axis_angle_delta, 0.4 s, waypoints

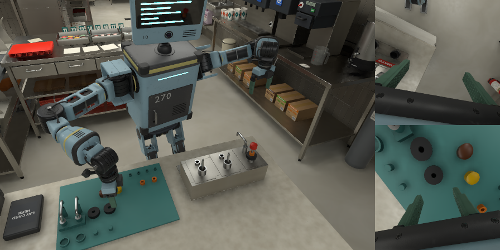R 426 -454 82, 0 0 -100, -92 40 0, 61. L 341 383 296, 0 0 -100, 0 100 0, 110. Base. Camera 1089 -547 906, -67 44 -60, 54 84 2

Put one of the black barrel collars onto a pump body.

right position: -0.8 -2.8 -1.8; rotation: 0.00 -0.03 1.00 10.6
left position: 0.0 0.0 0.0
base: 0.0 0.0 0.0
